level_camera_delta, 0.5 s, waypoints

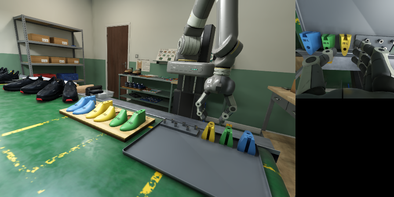R 300 207 563, 0 100 0, -85 0 52, 48, tips 0 -36 176, 30 34 178, 0 35 178, -30 35 178. Base. Camera 317, 2 26 97, 100 -7 0

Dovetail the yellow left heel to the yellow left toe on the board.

R500511500500500500489t500505500i500495500m500494500r500495500 B500500500
